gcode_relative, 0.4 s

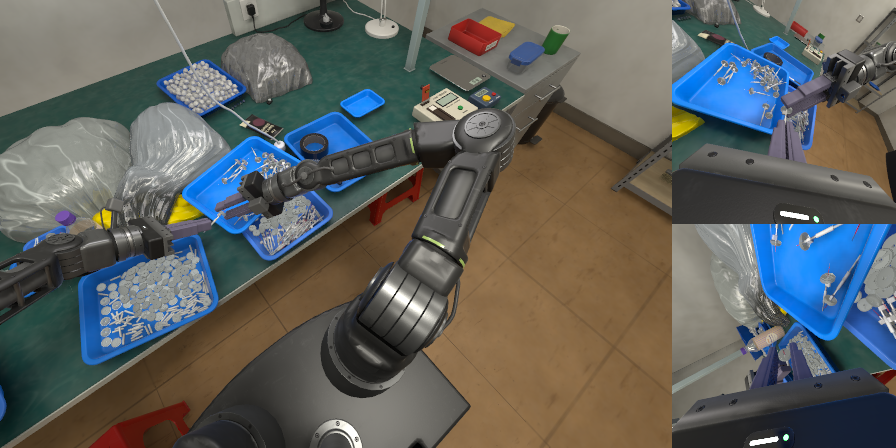R 527 -81 154, 51 72 -47, -42 -27 -87, 21. L 519 -22 157, 5 -85 -52, -94 -21 26, 1. Camera 26 -43 779, 40 -32 -86, -62 -78 0

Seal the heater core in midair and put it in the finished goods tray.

T1 G91 G1 X-8.3 Y-15.0 Z10.8 A-0.2 B-0.1 C0.2 S37.3
T2 G91 G1 X12.0 Y-7.1 Z-0.3 A0.5 B-0.9 C0.3 S0.3
